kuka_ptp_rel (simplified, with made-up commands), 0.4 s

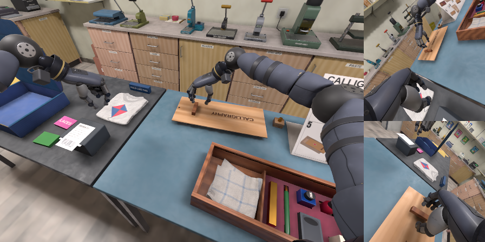R joints 87 40 -87 66 112 -61 -43, 655 -200 99, 0 0 -100, 45 89 0, 45, tips 15 19 125, 21 76 125, 4 81 125, -12 79 121, -27 81 110. L joints 88 45 -74 82 105 -71 -31, 600 180 184, 0 0 -100, -40 92 0, 9, tips 15 -30 124, 15 -63 125, 6 -44 74, -10 -41 66, -22 -39 59. Torso joints 611. Base. Head -11 45. Camera 130 -16 525, 69 -13 -71, -19 -98 0

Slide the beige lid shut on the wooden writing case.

R: PTP_REL {A1 -2.67, A2 -5.28, A3 1.25, A4 -8.64, A5 0.74, A6 -0.45, A7 -5.61}
R: GRIP(34.1)
R: SET_thumb({thumb_x 0.0, thumb_y -1.1, thumb_z 0.1})
R: SET_index({index_x 0.0, index_y -2.2, index_z -0.1})
R: SET_middle({middle_x 0.0, middle_y -2.1, middle_z 0.0})
R: SET_ring({ring_x 0.0, ring_y -4.4, ring_z 0.1})
R: SET_little({little_x 0.0, little_y -5.6, little_z 0.1})
L: GRIP(8.9)
